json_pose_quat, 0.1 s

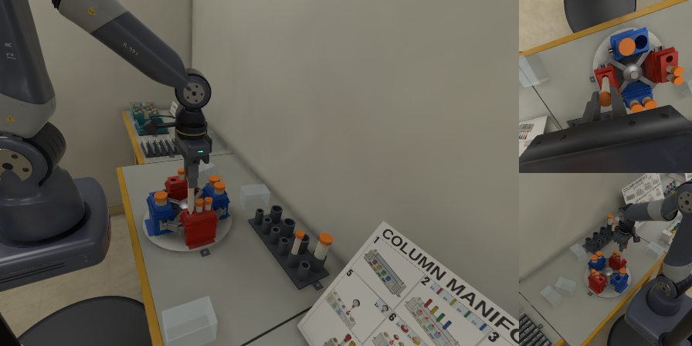R 364 -63 1010, 0 0 -100, 0 100 0, 20. Base. Camera 195 -583 1363, 50 70 -50, 85 -50 15
{"arm": {"position": [0.364, -0.063, 1.010], "rotation": [0.000, -0.002, 1.000, 0.000], "gripper": 0.020}, "base": [0.000, 0.000, 0.000]}

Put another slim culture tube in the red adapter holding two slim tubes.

{"arm": {"position": [0.364, -0.064, 0.988], "gripper": 0.014}}
